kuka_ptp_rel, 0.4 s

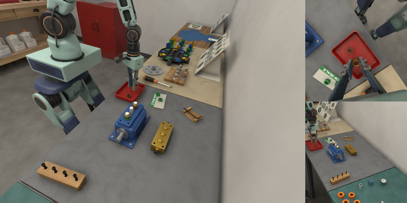R joints -22 24 -1 138 2 18 -49, 328 114 57, 0 0 -100, -92 38 1, 23. Torso joints 390. Base. Camera 651 -516 541, -22 73 -64, 92 37 10

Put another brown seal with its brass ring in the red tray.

PTP_REL {A1 0.36, A2 4.56, A3 0.40, A4 -0.30, A5 0.02, A6 -4.20, A7 -0.02}
GRIP(35.6)
